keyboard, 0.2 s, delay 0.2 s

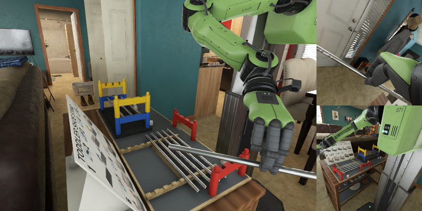R 210 200 251, -7 95 -29, -30 -30 -90, 7, tips 14 34 126, 20 56 127, 4 56 125, -10 40 66. Base. Camera 441, 1 34 94, 100 -3 0

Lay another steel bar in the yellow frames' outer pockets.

> x7 B -53 0 -0.8
